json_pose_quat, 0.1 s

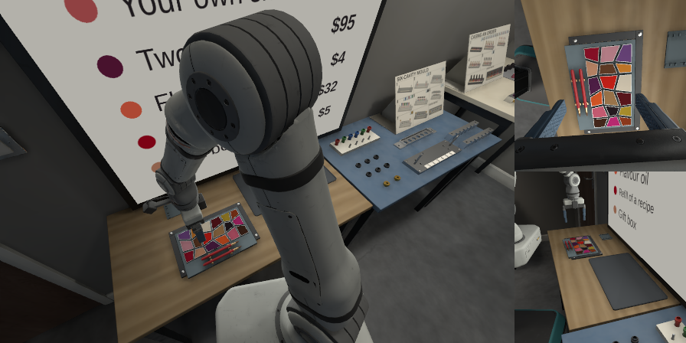R 360 265 167, 0 0 -100, 95 32 0, 100. Base. Camera 1 137 774, 66 -11 -74, -17 -99 0
{"arm": {"position": [0.360, 0.265, 0.167], "rotation": [0.000, 0.585, 0.811, 0.002], "gripper": 0.100}, "base": [0.000, 0.000, 0.000]}

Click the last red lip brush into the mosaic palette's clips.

{"done": true}
